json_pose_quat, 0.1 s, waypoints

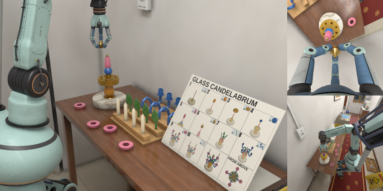R 394 106 309, -1 0 -100, -36 93 1, 20, tips 0 -17 146, 15 9 146, -17 10 146. Base. Camera -538 -1146 669, 65 66 -38, 71 -70 -1
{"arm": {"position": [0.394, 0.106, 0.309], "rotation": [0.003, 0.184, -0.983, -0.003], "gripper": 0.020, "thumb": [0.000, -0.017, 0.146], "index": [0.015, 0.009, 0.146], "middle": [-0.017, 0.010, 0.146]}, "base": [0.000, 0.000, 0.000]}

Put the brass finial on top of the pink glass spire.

{"arm": {"position": [0.402, 0.093, 0.309], "rotation": [0.003, 0.420, -0.908, 0.001], "gripper": 0.006, "thumb": [0.000, 0.003, 0.135], "index": [-0.009, -0.004, 0.130], "middle": [0.009, -0.004, 0.129]}, "base": [0.000, 0.000, 0.001]}
